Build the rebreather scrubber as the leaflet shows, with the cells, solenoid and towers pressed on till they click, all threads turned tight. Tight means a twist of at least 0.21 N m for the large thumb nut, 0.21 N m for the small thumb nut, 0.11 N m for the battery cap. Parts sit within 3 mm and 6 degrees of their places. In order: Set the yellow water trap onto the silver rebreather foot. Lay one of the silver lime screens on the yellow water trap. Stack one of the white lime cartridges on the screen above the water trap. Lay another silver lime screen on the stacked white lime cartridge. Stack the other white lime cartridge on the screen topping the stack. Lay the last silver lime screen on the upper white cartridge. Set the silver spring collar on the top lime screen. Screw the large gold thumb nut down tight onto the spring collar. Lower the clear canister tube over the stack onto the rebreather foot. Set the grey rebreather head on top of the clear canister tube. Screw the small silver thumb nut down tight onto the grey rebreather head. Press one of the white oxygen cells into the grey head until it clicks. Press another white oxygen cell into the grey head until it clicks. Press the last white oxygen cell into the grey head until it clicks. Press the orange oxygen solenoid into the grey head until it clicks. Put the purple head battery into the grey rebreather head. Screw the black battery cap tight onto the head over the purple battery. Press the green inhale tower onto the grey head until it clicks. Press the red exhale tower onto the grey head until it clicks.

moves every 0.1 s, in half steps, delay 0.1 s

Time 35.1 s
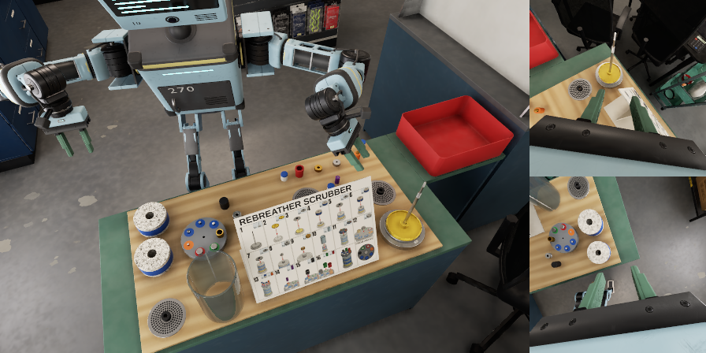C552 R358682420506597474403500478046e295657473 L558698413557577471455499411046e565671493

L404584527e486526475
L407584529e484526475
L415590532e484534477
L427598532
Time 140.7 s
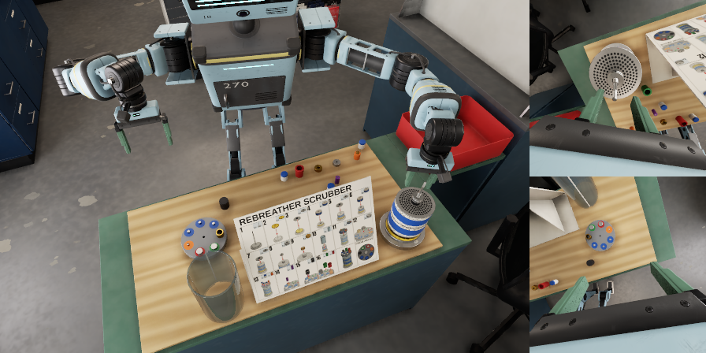C552 R408682423506596474403499477110e345657477 L603712408499600500402499518048e610667486

L413542567502502500500
L403548561
L401554555
L404556553
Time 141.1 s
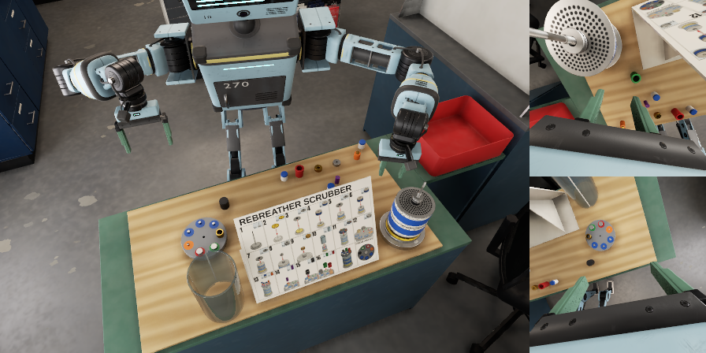C552 R408682423506596474403499477110e345657477 L587720421499600500402499519048e614670493

L405558555e500516502
L407558559e498514498
L415558564
L422560568500500500500
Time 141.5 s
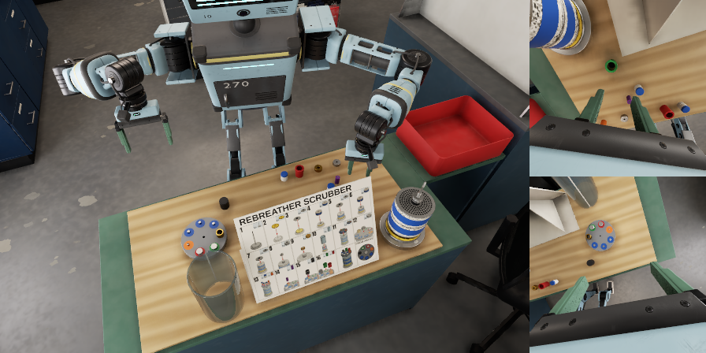C552 R408682423505596474403499477110e345657477 L566732433499600500402499519048e614674493

L428562577
L433564583
L443562586
L455562591e498528506
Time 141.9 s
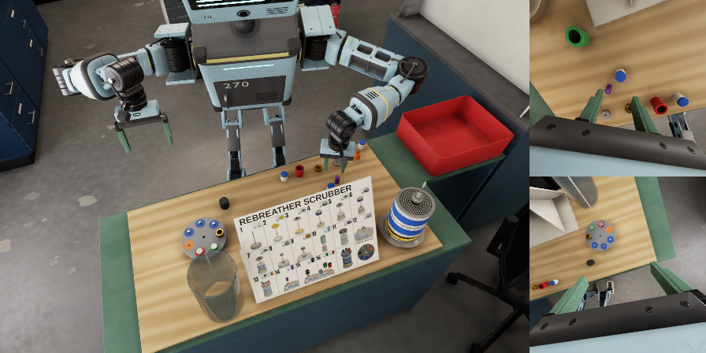C552 R408682423505596474403499477110e345657477 L550746449500600500402500519048e613680492

L465556586
L477544568
L489532543
L497522518
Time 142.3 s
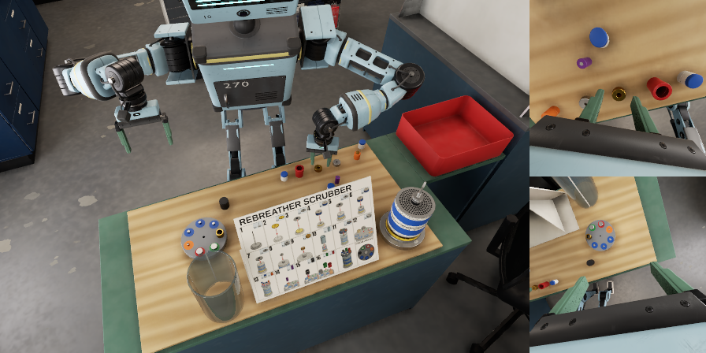C552 R408682423505596474403499477110e345657477 L542758467500600501402500519048e612687494

L500516504
L500508500
hold
hold
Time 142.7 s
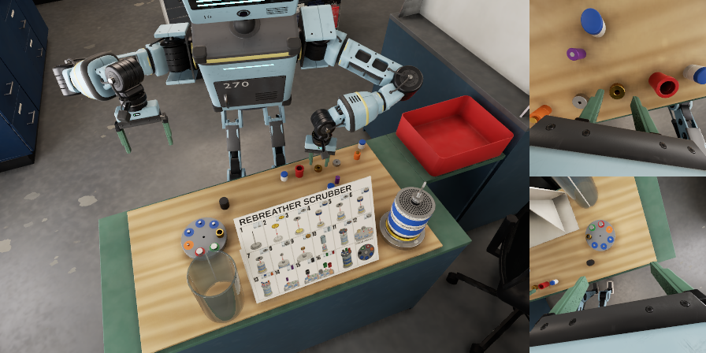C552 R408682423505596474403499477110e345657477 L542761469500600501402500519048e612689495

L502528500500500500497
L502552500498500500497
L502542500
L502518500
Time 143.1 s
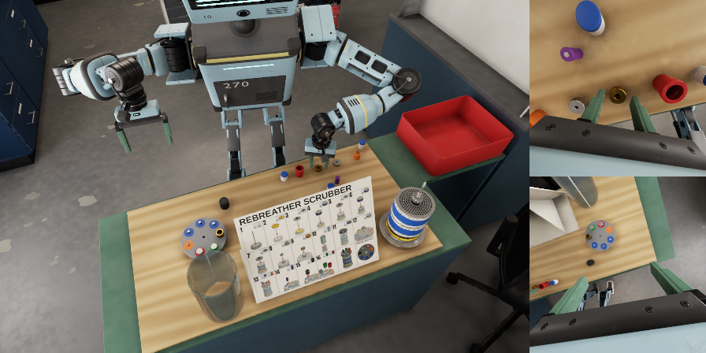C552 R408682423505596474403499477110e345657477 L542768470500600500402500519045e611692495

L500504500
hold
hold
L500500500500500500478
hold
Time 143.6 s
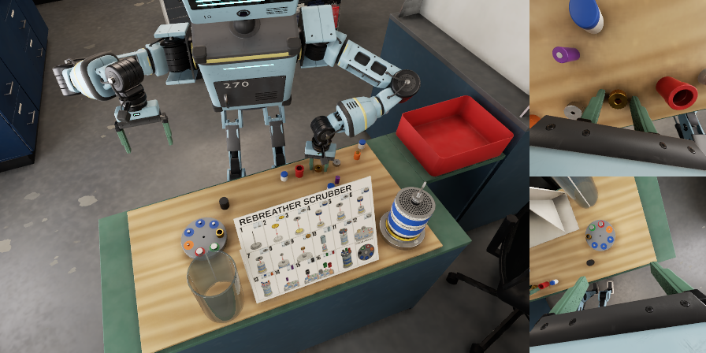C552 R408682423505596474403499477110e345657477 L542769469500600500402500519045e611693495

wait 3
L500500500500500500491
hold
hold
L502468498
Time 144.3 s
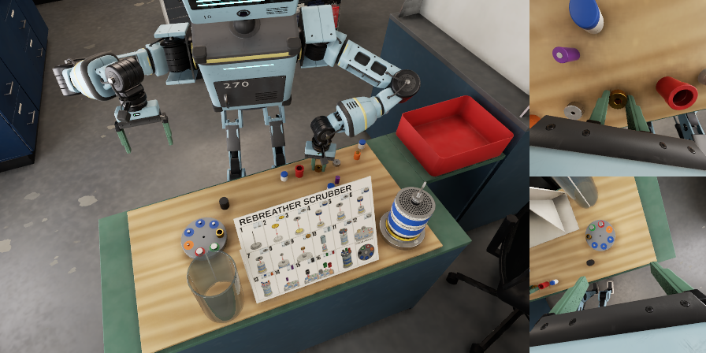C552 R408682423505596474403499477110e345657477 L542769469500600500402500519029e611693495

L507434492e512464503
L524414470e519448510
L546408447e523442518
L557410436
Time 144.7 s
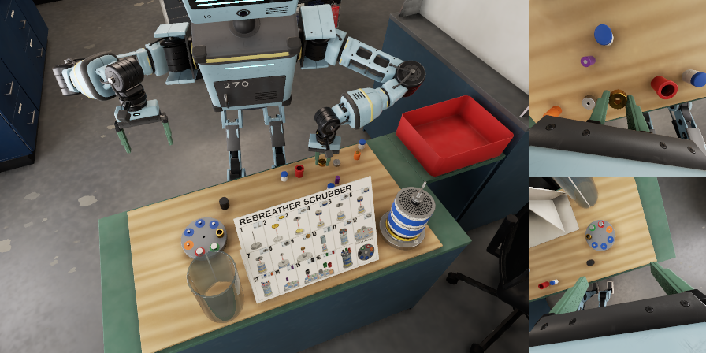C552 R408682423505596474403499477110e345657477 L546755465500600500402500519029e613686496

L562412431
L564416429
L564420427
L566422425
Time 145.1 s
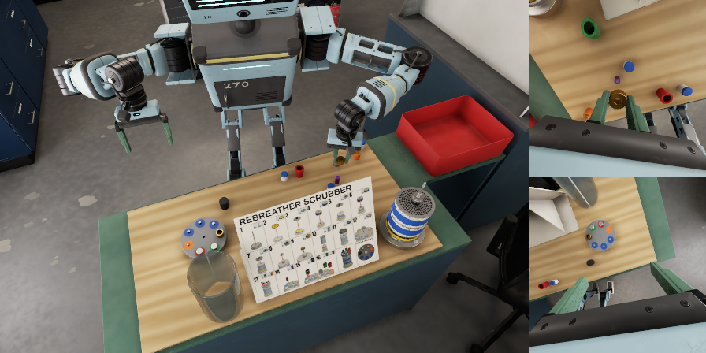C552 R408682423505596474403499477110e345657477 L561733448499600500402499519029e617674501

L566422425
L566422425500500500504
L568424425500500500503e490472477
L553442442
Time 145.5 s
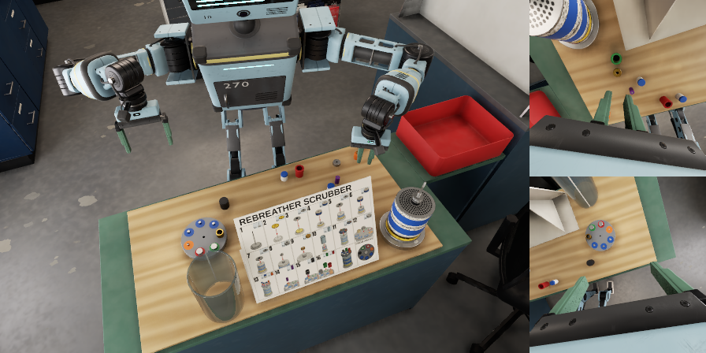C552 R408682423505596474403499477110e345657477 L574718434498600500402498519023e617671499

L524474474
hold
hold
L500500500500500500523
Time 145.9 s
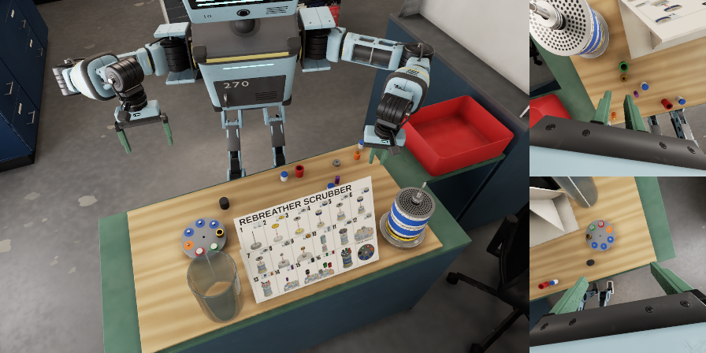C552 R408682423505596474403499477110e345657477 L579713428499600500402499519023e615668496

hold
hold
hold
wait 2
L482500479
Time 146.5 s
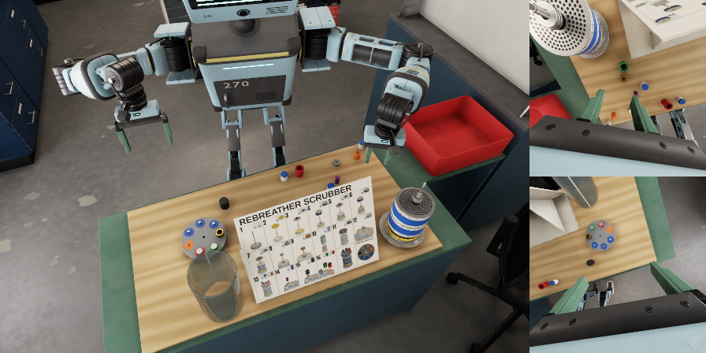C552 R408682423505596474403499477110e345657477 L579713428498600500402498519046e615668496

L463504461
L450520476
L448542504
L468570526
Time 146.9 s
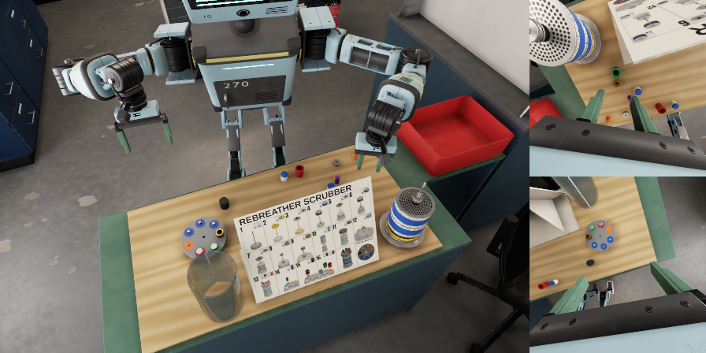C552 R408682422505596474403499477110e345657477 L571716423498600500402498519046e611668489

L495594534
L510604531e514528527
L512606529
L514606527
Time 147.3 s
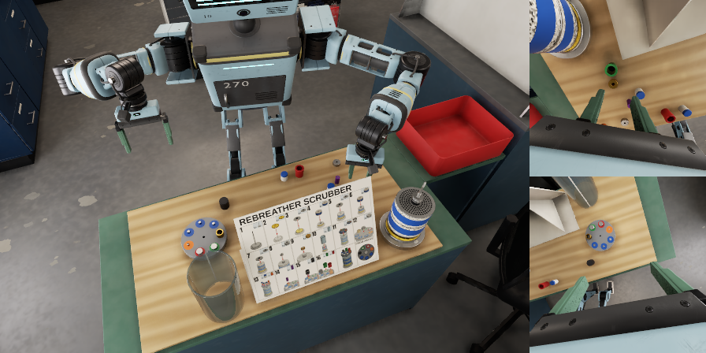C552 R408682423505596474403499477110e345657477 L570736430499600500402499519046e613675492

L514604527
L514586521
L511564515
L506540506
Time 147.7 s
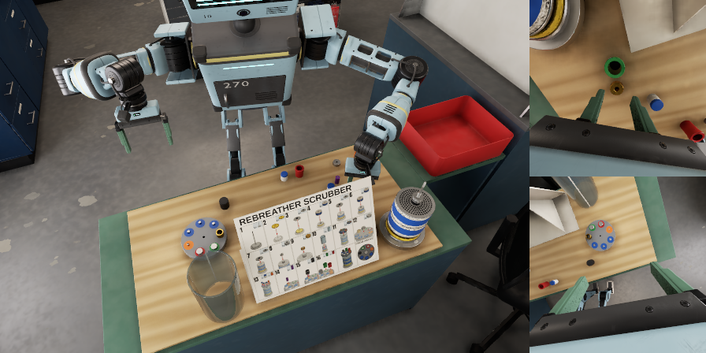C552 R408682423505596474403499477110e345657477 L573758435499600500402499519046e614683497

L500522502
L498510500
hold
hold
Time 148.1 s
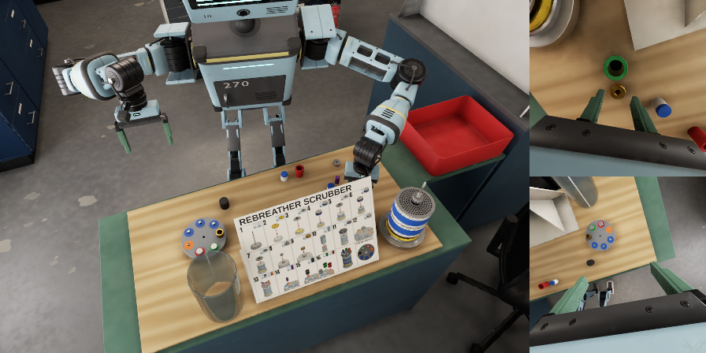C552 R408682423505596474403499477110e345657477 L573761436499600500402499519046e614684497

L500500500
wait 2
L502526498500498498500
L502550498e491514487
L500542500
L500516500
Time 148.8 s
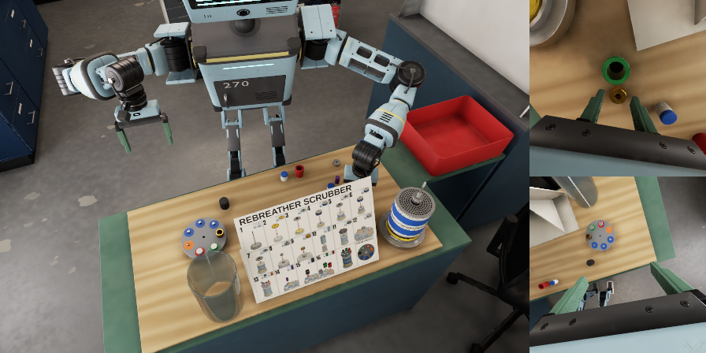C552 R408682423505596474403499477110e345657477 L573767435500600500402500518046e613686495

hold
hold
hold
L500500500500500500477
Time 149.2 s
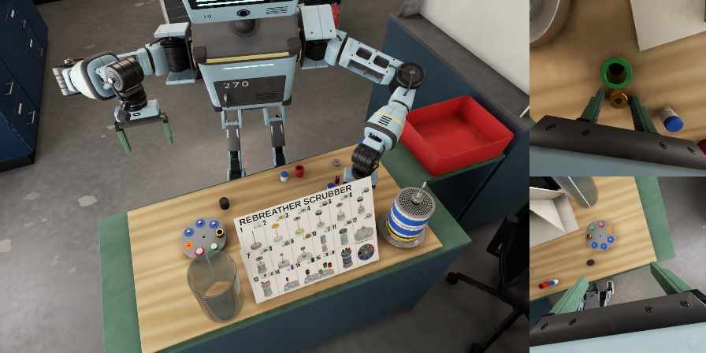C552 R408682423505596474403499477110e345657477 L573769435500600500402500518046e613686495

hold
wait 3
L500500500500500500491
hold
hold
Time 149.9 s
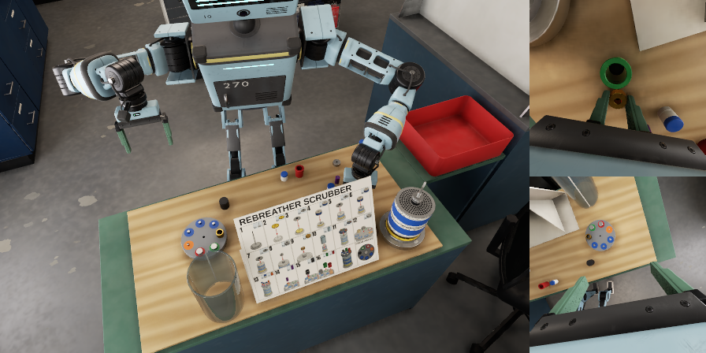C552 R408682423505596474403499477110e345657477 L573769435500600500402500518029e613686495

L498470498
L494436498
L486404495
L481390490
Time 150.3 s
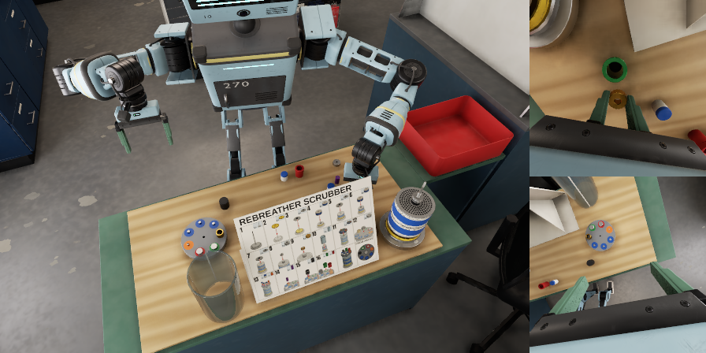C552 R408682423505596474403499477110e345657477 L571757435500600500402500518029e614682496

L481382484e499456486
L487382481
L498382474
L510384469
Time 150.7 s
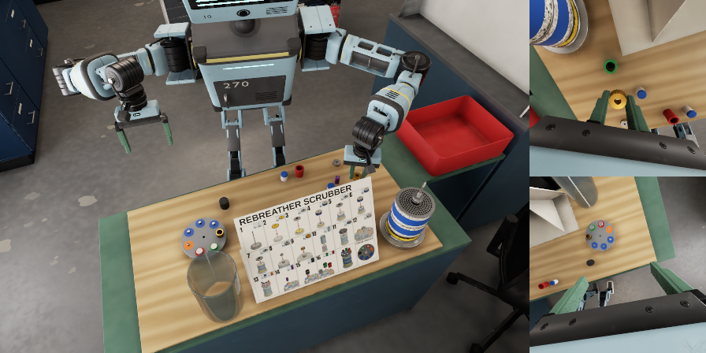C552 R408682423505596474403499477110e345657477 L569731431499600500402500518029e614674493

L523388462
L536394455
L550406448e484460475
L563416443
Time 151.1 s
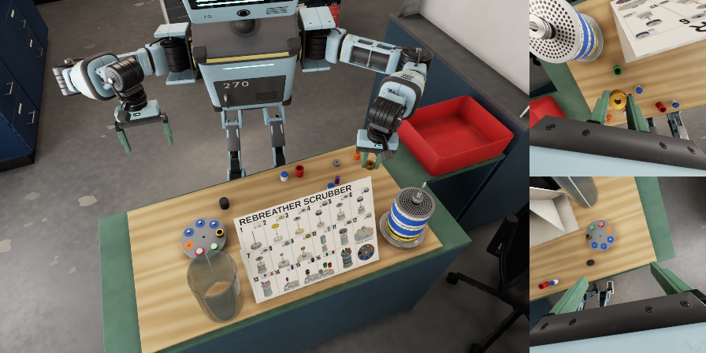C552 R408682423505596474403499477110e345657477 L577707421499600500402499519029e611666488

L571426441
L577436438
L579444438
L577450440
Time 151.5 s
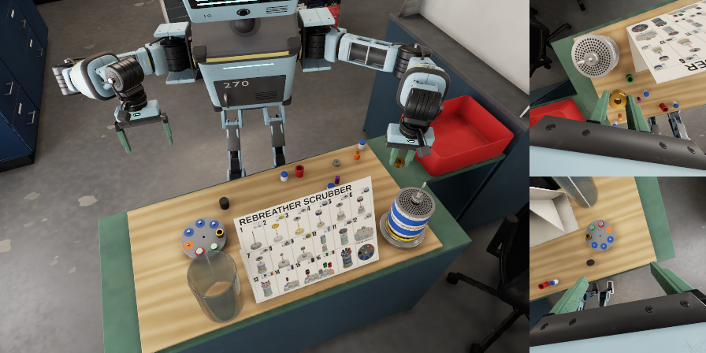C552 R408682423505596474403499477110e345657477 L593693408498600500402498519029e605659481

L568464447
L558482454
L541498469
L521510484
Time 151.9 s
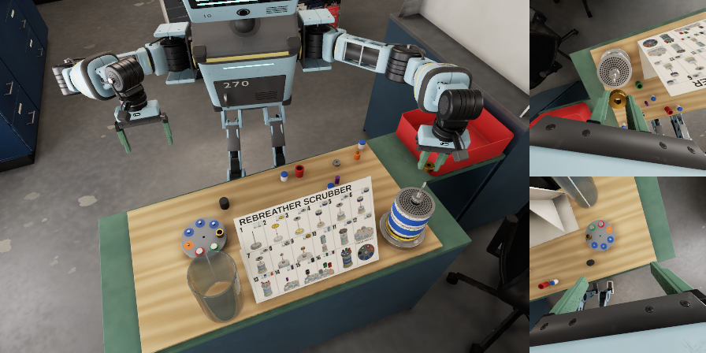C552 R408682423505596474403499477110e345657477 L605687399498600500402498519029e596655472

L508514495
hold
hold
hold
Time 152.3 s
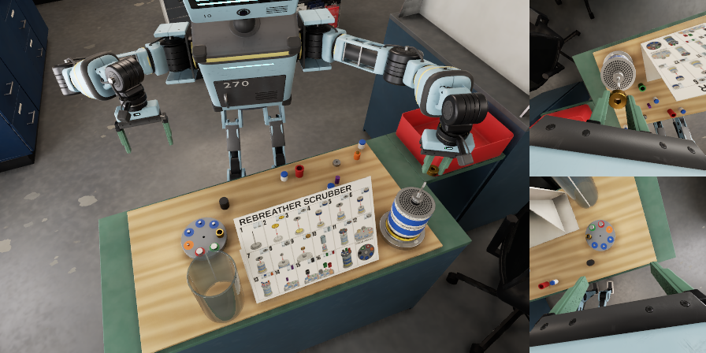C552 R408682423505596474403499477110e345657477 L606689398499600499402499519029e596655471

L500520500
L500540500
L500552502
L500556502e515520509
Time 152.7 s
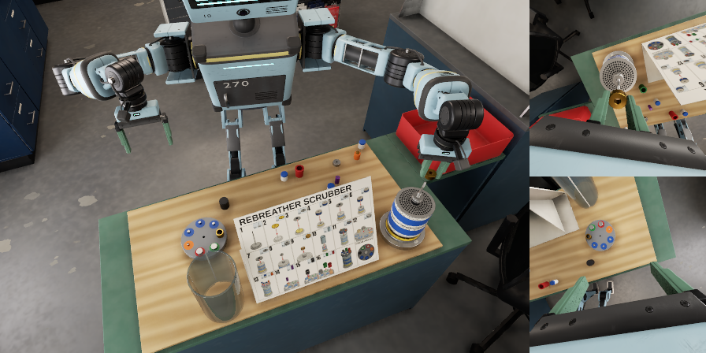C552 R408682423505596474403499477110e345657477 L606696398499600500402499519029e598659473

L500556500
L500552500
L498546500
L500538500
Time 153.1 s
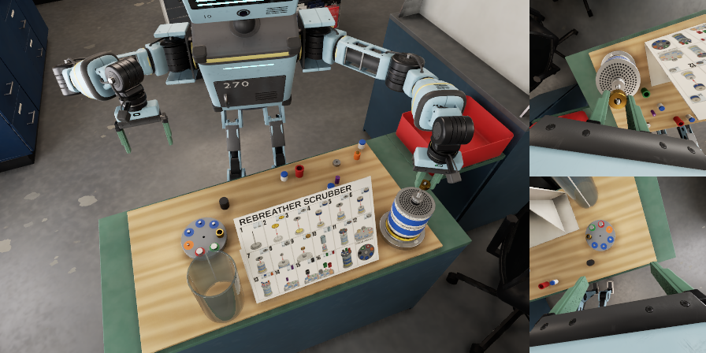C552 R408682423505596474403499477110e345657477 L606707398499600500402499519029e599663474

L500526500
L500516500
hold
L500502500
